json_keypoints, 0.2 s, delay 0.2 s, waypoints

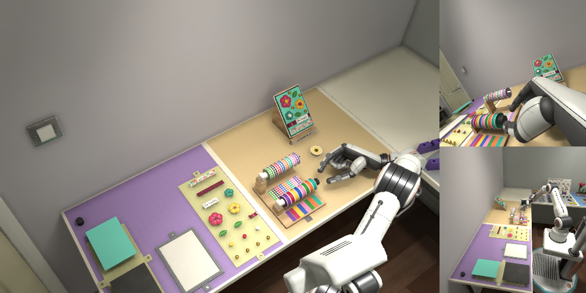R 471 -284 876, -4 92 -39, 97 14 21, 14, tips 22 42 177, 22 91 179, 9 63 92, -14 60 81, -32 58 73. Base. Camera -205 461 2147, 58 -27 -77, -43 -90 0
{"arm": {"points": [476.0, -394.6, 923.5, 454.8, -286.6, 872.7, 487.3, -282.1, 880.0], "thumb": [21.9, 41.8, 177.2], "index": [21.9, 90.9, 178.5], "middle": [8.9, 62.6, 91.6], "ring": [-13.9, 60.0, 81.1], "little": [-31.9, 58.5, 73.0]}, "base": [0.0, 0.0, 0.000]}

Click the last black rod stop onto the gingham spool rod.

{"arm": {"points": [489.2, -342.7, 985.7, 458.4, -245.0, 918.8, 502.6, -234.0, 931.1], "thumb": [20.9, 33.5, 177.2], "index": [21.1, 99.8, 178.5], "middle": [8.9, 63.0, 102.1], "ring": [-13.9, 58.0, 90.1], "little": [-30.5, 55.6, 82.8]}, "base": [-0.5, 0.5, -0.001]}
